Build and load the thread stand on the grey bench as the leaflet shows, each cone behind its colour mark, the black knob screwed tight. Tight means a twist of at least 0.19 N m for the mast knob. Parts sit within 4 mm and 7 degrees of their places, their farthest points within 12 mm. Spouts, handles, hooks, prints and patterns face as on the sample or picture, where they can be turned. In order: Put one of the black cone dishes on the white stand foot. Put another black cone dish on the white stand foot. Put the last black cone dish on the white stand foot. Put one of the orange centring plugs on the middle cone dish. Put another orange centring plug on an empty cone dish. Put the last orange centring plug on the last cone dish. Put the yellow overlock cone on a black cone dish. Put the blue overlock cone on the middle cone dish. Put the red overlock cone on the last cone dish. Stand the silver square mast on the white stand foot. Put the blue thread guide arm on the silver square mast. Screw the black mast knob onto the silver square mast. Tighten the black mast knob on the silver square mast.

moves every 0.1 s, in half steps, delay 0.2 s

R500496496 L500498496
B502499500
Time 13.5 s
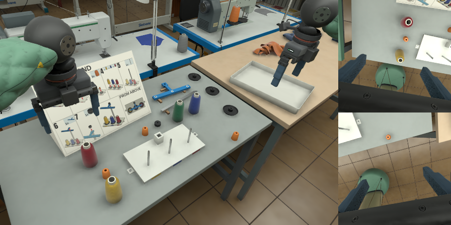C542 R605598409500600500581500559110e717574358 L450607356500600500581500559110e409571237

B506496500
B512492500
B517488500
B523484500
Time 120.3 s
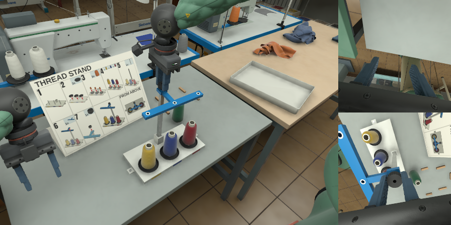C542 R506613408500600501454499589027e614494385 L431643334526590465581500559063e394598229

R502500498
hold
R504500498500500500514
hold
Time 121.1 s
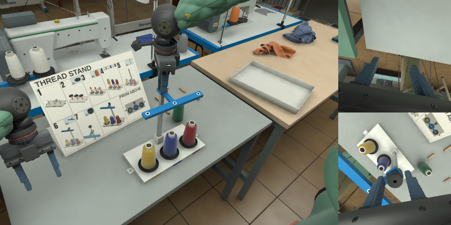C542 R506613408500600501481499598041e614494385 L431643334526590465581500559063e394598229

R502498500500414500500
R504500502500392500500
R504498502500388500500
R504496500500388500500
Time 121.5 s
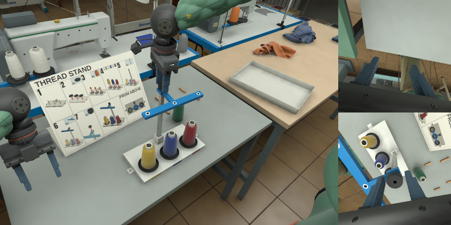C542 R506613408500600501451500587041e617498392 L431643334526590465581500559063e394598229

R502496498500390500500
R502498498500390500500
R502498498500390500500e503564560
R504498500500390500500
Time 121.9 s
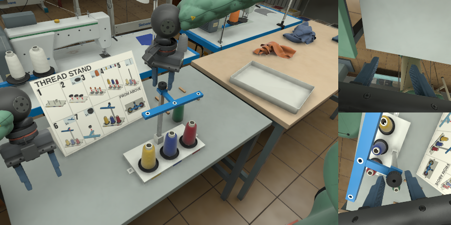C542 R506613408500600501403500523041e624511408 L431643334526590465581500559063e394598229

R504498500500388500500e500562552
R504498500500390500500
R502498498500388500500e493556543
R504498500500388500500
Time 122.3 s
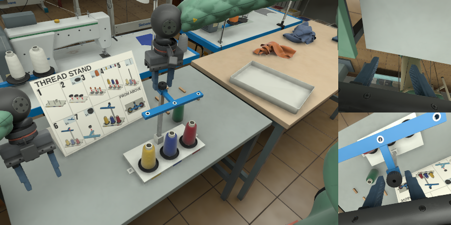C542 R506613408500600501417500445041e628523419 L431643334526590465581500559063e394598229

R504498500500388500500e493554537
R504498500500388500500
R502496498500388500500e488552531
R502498500500388500500
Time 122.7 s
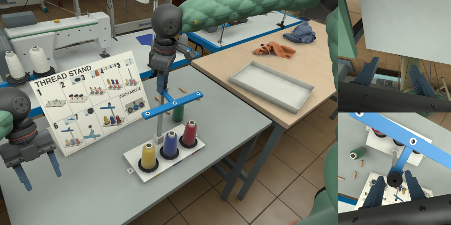C542 R506613409500600501483501401041e630534426 L431643334526590465581500559063e394598229

R504498500500390500500e488548527
R504498500500388500500
R504496498500388500500e486544523
R504498500500390498500
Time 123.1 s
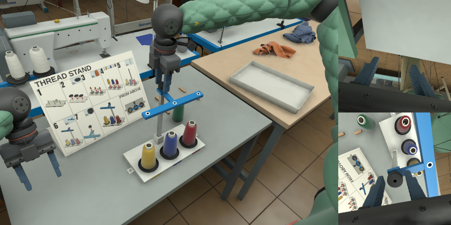C542 R506613409500600501560501420041e630544432 L431643334526590465581500559063e394598229

R502498500500388500500e485542519
R502500500498388500500
R504496500500390500500e485540517
R504498500500388500500
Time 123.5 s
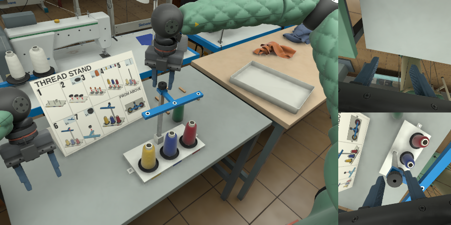C542 R506613408500600500600500490041e629552436 L431643334526590465581500559063e394598229

R504498498500388500500e485536513
R504498500500390500500
R502496500500390500500e485534513
R502498500500388500500
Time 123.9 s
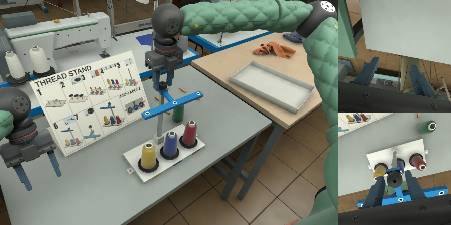C542 R506613408500600500575500566041e629560440 L431643334526590465581500559063e394598229

R504498500500396500500e485532511
R504498500500436500500
R504496500500474500500
hold
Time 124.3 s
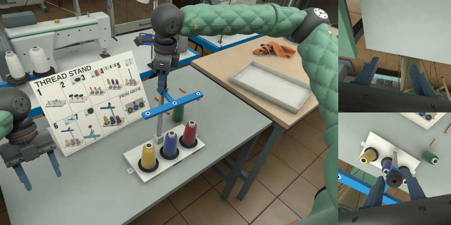C542 R506613409500600500506500600041e628566442 L431643334526590465581500559063e394597229

hold
R502498500500500500478
hold
hold
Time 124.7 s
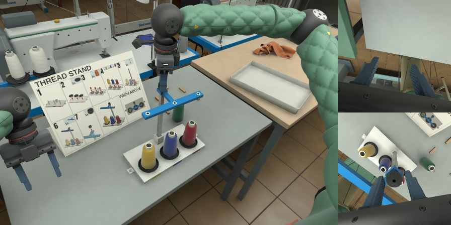C542 R506613409500600500495500600041e627567442 L431643334526590465581500559063e394597229

hold
R504496498500508500500
R504498498500546500500
R504498498500586500490e496484494
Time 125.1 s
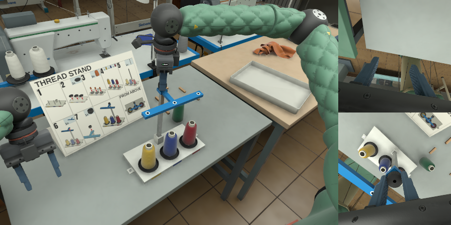C542 R506613409501600500495500600027e627567442 L431643334526590465581500559063e394597229

R504498500500606500500
R504498500500612500500e497472490
R502498500500610500500
R502498500500612500500e495470488
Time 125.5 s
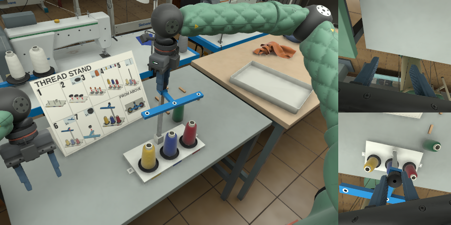C542 R506613408500600500554500584027e628563441 L431643334526590465581500559063e394598229

R504498500500614500500
R504498500500612500500e495470486
R504498500500612500500
R502498498500610500500e491468487
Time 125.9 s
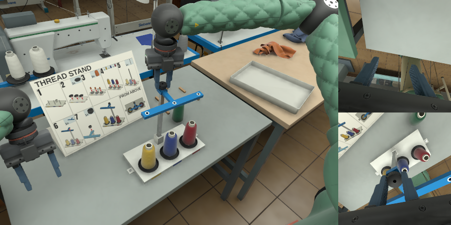C542 R506613409500600500599500517027e629556438 L431643334526590465581500559063e394598229

R502498498500612500500
R504498500500612500500e491464483
R504498500500612500500
R504498500500610500500e489466481
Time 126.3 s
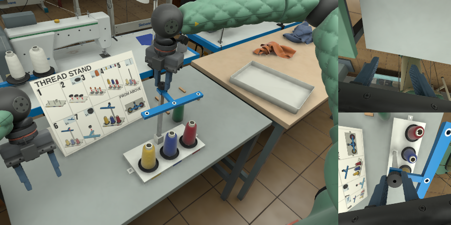C542 R506613408500600500580500440027e630548434 L431643334526590465581500559063e394597229

R502498500500612500500
R502498500500610500500e486462477
R504498500500610500500
R504498500500612500500e484458473
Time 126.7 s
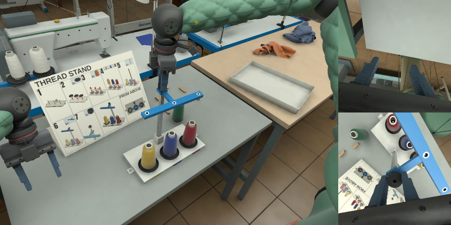C542 R506613409500600500512500401027e630539430 L431643334526590465581500559063e394598229

R504498498500610500500
R502498498500614500500e477454468
R504500500500612500500
R504500500500614500500e475452460
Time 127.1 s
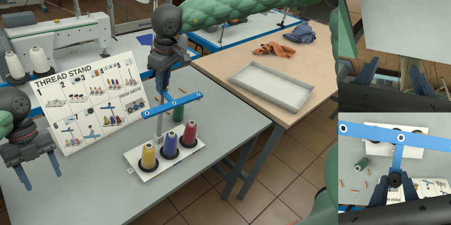C542 R506613408500600500436500423027e629529423 L431643334526590465581500559063e394597229

R504500500500610500500
R502500500500612500500e468450454
R502500500500610500500
R504500500500612500500
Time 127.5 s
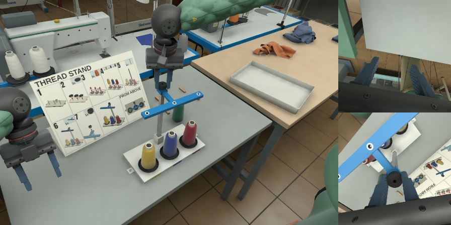C542 R506613408500600500400500495027e627518414 L431643334526590465581500559063e394598229

R504500500500610500500e462450445
R504500500500610500500
R504500498500610500500
R504500500500604500500
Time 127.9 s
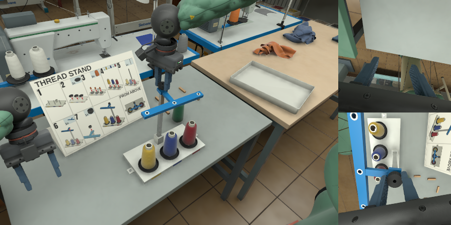C542 R506613409500600500428500570027e622506402 L431643334526590465581500559063e394598229

R502500500500566500500
hold
R504500500500504500500
hold
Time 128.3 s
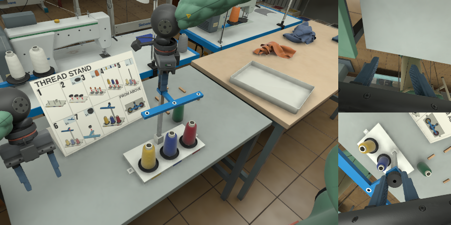C542 R506613408500600500480500598027e616496389 L431643334526590465581500559063e394597229

hold
hold
R502500498500498500514
hold
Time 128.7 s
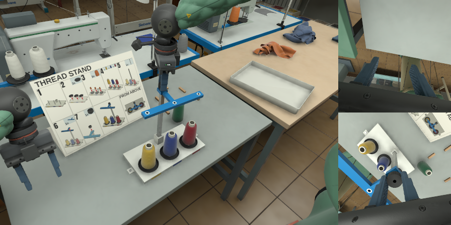C542 R506613409500600500481500598027e616496388 L431643334526590465581500559063e394597229

R504500500
hold
R504496500500490500500
R502496498500452500500
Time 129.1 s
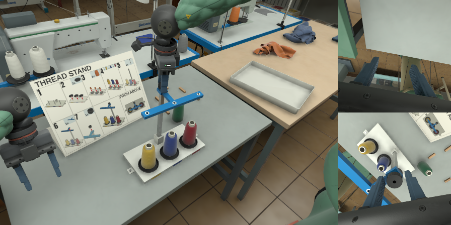C542 R506614409500600500481500598041e616496389 L431643334526590465581500559063e394597229

R502496498500414500500
R504498502500392500500
R504498502500388500500
R504498500500388500500e511564569
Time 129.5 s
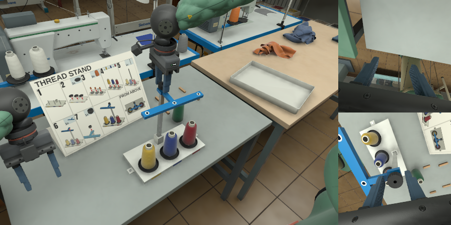C542 R506613408501600500442500582041e619501395 L431643334526590465581500559063e394597229

R502498498500390500500
R502498496500388500500
R502498498500388500500e505564560
R504498500500390500500
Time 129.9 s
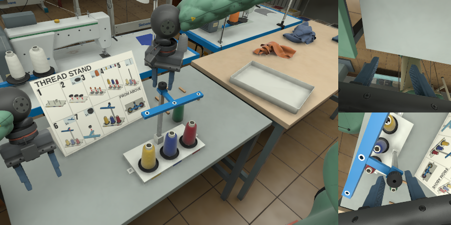C542 R506613409501600501401501513041e625513409 L431643334526590465581500559063e394598229

R504498500498388500500e500558550
R504498500498390500500
R502498500500388500500e495556542
R502498500500386500500
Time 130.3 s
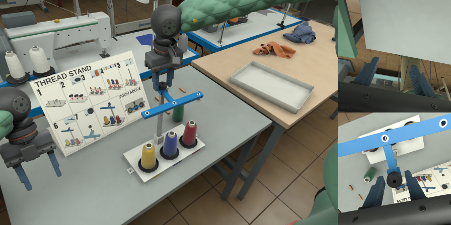C542 R506613409500600500422501437041e628525420 L431643334526590465581500559063e394598229

R502496498500388500500e495554535
R504498500498392500500
R504498498500388500500e492550531
R504498500500386500500
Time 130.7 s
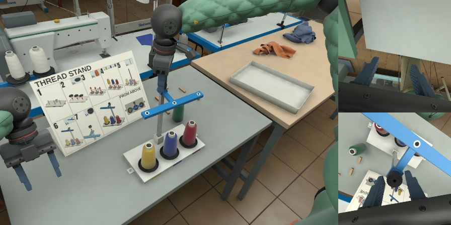C542 R506613408500600501493501400041e629535427 L431643334526590465581500559063e394598229

R502498498500388500500e490546527
R502498500498390500500
R502498500498388500500e488544523
R504498500500388500500
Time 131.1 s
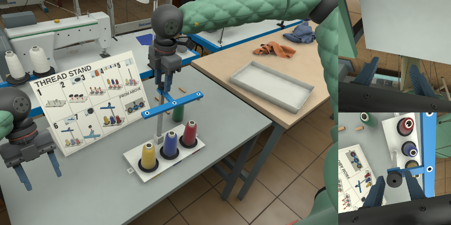C542 R506614408500600500568500426041e630545433 L431643334526590465581500559063e394598229

R504496498500390500500e489540519
R504498500500388500500
R504498500500390500500e485542517
R502498500500390500500
